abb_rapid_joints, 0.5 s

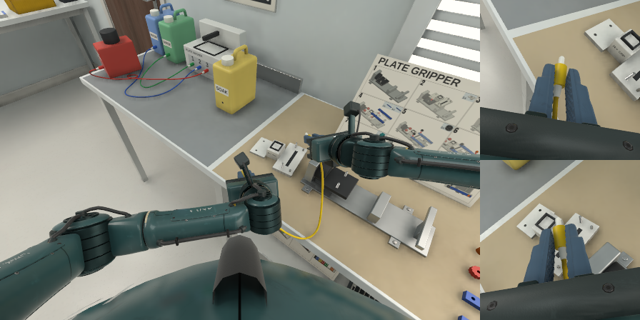R joints 73 55 -100 111 9 -41 -97, 564 -191 159, 82 23 -53, 27 -96 -1, 14. L joints 43 8 -82 95 -14 -93 -90, 491 -13 94, 83 14 -54, 18 -98 2, 14. Torso joints 505. Base. Head 0 48. Camera 108 0 581, 67 0 -74, 0 -100 0
T_ROB_R: MoveAbsJ [73.2,55.2,-100.4,110.7,8.9,-41.3,-97.2], vmax, fine, tool0;
T_ROB_R: g_MoveTo 13.5;
T_ROB_L: MoveAbsJ [43.1,8.0,-82.4,94.6,-13.8,-93.0,-89.8], vmax, fine, tool0;
T_ROB_L: g_MoveTo 13.5;
Set_torso [505.2];
Set_base [0.0,0.0,0.0];
Set_head [0.0,48.0];

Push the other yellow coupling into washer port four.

T_ROB_R: MoveAbsJ [73.7,55.8,-100.8,111.3,9.8,-40.5,-98.1], vmax, fine, tool0;
T_ROB_R: g_MoveTo 0.0;
T_ROB_L: MoveAbsJ [43.3,9.3,-82.8,96.4,-14.0,-92.1,-90.2], vmax, fine, tool0;
T_ROB_L: g_MoveTo 0.0;
Set_base [0.1,0.0,0.0];
